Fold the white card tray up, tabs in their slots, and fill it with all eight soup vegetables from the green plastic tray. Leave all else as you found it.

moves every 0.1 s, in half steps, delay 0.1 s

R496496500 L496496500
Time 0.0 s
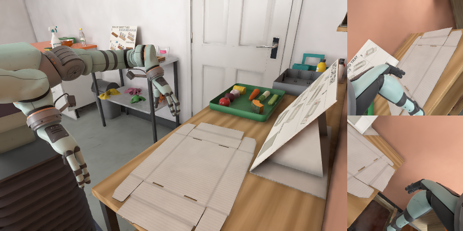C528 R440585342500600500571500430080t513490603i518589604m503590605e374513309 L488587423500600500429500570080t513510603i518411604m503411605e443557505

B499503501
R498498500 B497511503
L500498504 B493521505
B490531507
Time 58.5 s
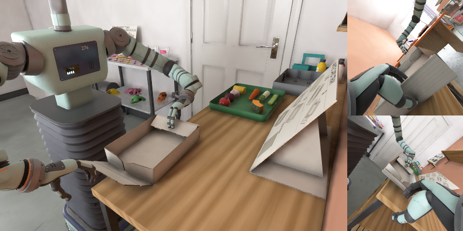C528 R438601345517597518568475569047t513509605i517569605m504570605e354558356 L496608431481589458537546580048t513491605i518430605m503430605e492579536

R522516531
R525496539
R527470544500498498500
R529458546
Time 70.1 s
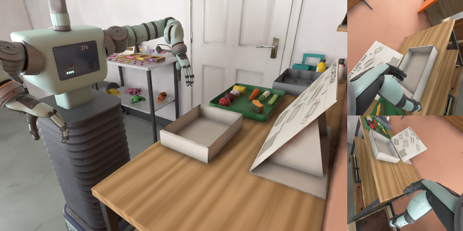C528 R420573361500600500599500487065t513500605i518577606m504578605e325518363 L508576467500600500454500589065t513500605i518422605m504422606e494528562

hold
hold
L495496505
R498498504 L497498506
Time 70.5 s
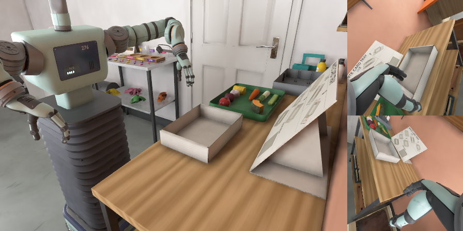C528 R420573361500600500599500487065t513500605i518577606m504578605e324518364 L508575467500600500454500589065t513500605i518422605m504422606e494528562

hold
hold
hold
hold
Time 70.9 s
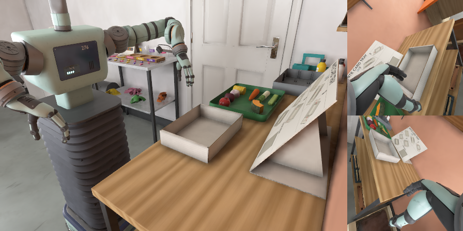C528 R420573361500600500599500487065t513500605i518577606m504578605e324518364 L508576468500600500454500589065t513500605i518422605m504422606e493528562

B500503498
B500511493
R502496504 B501523485
B501534476
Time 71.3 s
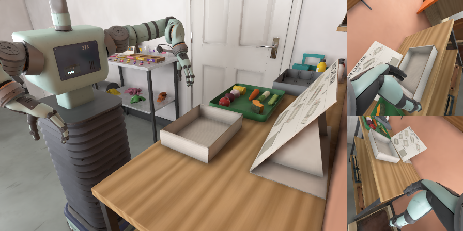C528 R419574363500600501599500485065t513500605i518577606m504578605e325518369 L509575467500600501456500590065t513500605i518422605m504422606e498528564

B502544469
B503553464
R502496504 B503559460
B503562458
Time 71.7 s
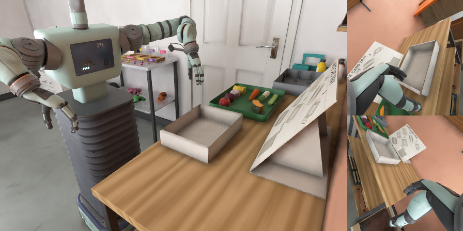C528 R422573378500600500597500474065t513500605i518577606m504578605e328518392 L523576472500600500466500594065t513500605i518422605m504422606e521528568

B503564457
B504563457
B504560459
B503554462
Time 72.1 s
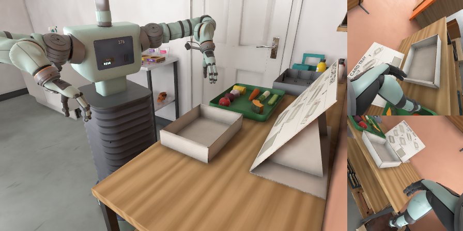C528 R427573394500600500592500462065t513500605i518577606m504578605e334518421 L539576474500600500479500598065t513500605i518422605m504422606e549528569

B502547468
B501537475
B501526482
B501515490
